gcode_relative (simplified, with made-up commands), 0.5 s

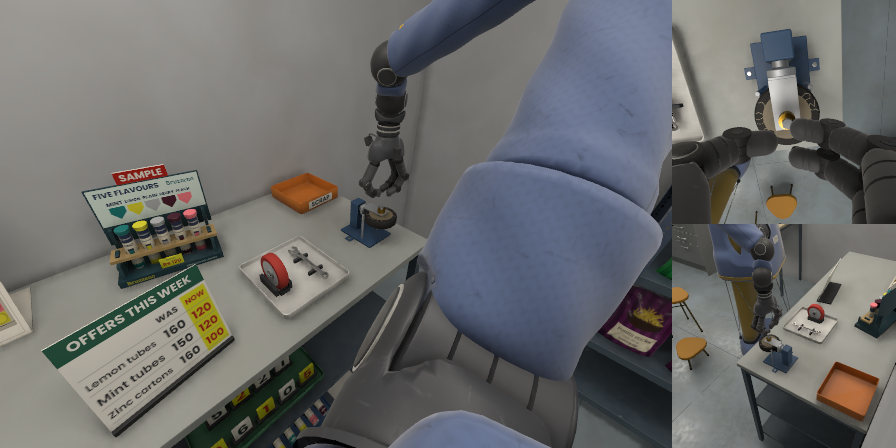R 324 -816 174, 0 0 -100, -51 -86 0, 10, tips 0 -17 159, 15 15 159, -15 16 160. Base. Head -62 34. Camera 92 -88 578, 39 -73 -56, -88 -47 0

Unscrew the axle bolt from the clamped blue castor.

G91 G1 X1.3 Y1.0 Z-10.4 A-0.4 B-0.3 C-42.8 S17.4
